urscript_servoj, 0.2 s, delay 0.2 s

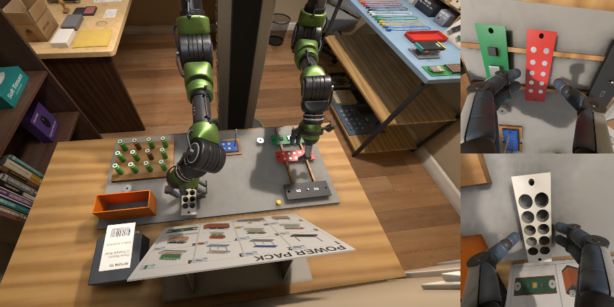R joints -1 28 59 -40 -89 -86, 627 -281 39, 0 0 -100, 2 100 0, 56, tips 0 -37 145, 12 36 147, -12 36 147. L joints -15 -2 103 -10 -63 -163, 507 123 63, -2 -1 -100, 100 0 -2, 52, tips 0 35 146, 12 -34 147, -12 -34 147. Torso joints 693. Base. Camera 900 -199 688, -54 9 -84, 12 99 3
servoj([-0.0190, 0.4816, 1.0329, -0.6968, -1.5555, -1.5025]) # right
rq_move(143) # right
set_thumb([0.000, -0.037, 0.145]) # right
set_index([0.012, 0.036, 0.147]) # right
set_middle([-0.012, 0.036, 0.147]) # right
servoj([-0.2620, -0.0271, 1.7922, -0.1763, -1.1077, -2.8529]) # left
rq_move(149) # left
set_thumb([0.000, 0.035, 0.146]) # left
set_index([0.012, -0.034, 0.147]) # left
set_middle([-0.012, -0.034, 0.147]) # left
set_torso([0.693])
set_base([0.000, 0.000, 0.0000])

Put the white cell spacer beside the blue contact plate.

servoj([-0.0191, 0.4860, 0.9935, -0.6974, -1.5273, -1.4789]) # right
rq_move(170) # right
set_thumb([0.000, -0.029, 0.145]) # right
set_index([0.012, 0.028, 0.147]) # right
set_middle([-0.012, 0.028, 0.147]) # right
rq_move(150) # left
set_thumb([0.000, 0.036, 0.146]) # left
set_index([0.012, -0.035, 0.147]) # left
set_middle([-0.012, -0.035, 0.147]) # left
set_base([0.000, 0.000, -0.0001])
